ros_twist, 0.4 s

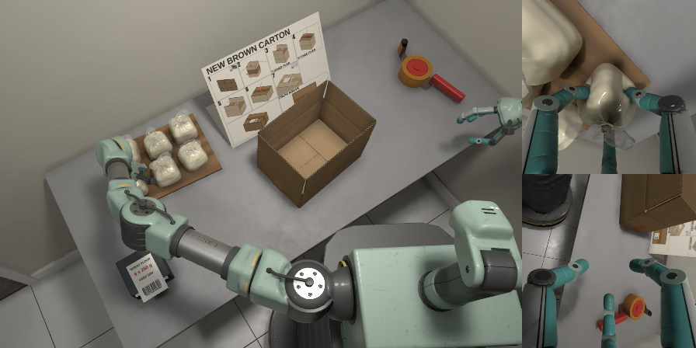R 518 -321 210, 11 63 -77, 92 22 32, 66, tips 0 -41 147, 36 21 147, -35 20 146. L 442 697 63, 5 13 -99, -99 -15 -7, 55, tips 0 35 146, 34 -20 146, -29 -16 146. Base. Camera -61 309 1252, 40 -2 -92, -4 -100 0

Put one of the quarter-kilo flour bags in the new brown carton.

right_twist: {linear: {x: 0.000, y: 0.000, z: 0.000}, angular: {x: 0.00, y: 0.00, z: 0.00}}
right_gripper: {position: 0.067}
right_thumb: {thumb_x: 0.000, thumb_y: 0.000, thumb_z: 0.000}
right_index: {index_x: 0.000, index_y: 0.000, index_z: 0.000}
right_middle: {middle_x: 0.000, middle_y: 0.000, middle_z: 0.000}
left_twist: {linear: {x: 0.003, y: -0.005, z: 0.058}, angular: {x: 0.00, y: 0.00, z: 0.00}}
left_gripper: {position: 0.040}
left_thumb: {thumb_x: 0.000, thumb_y: 0.000, thumb_z: 0.000}
left_index: {index_x: 0.000, index_y: 0.000, index_z: 0.000}
left_middle: {middle_x: 0.000, middle_y: 0.000, middle_z: 0.000}
cmd_vel: {linear: {x: 0.000, y: 0.000}, angular: {z: 0.000}}
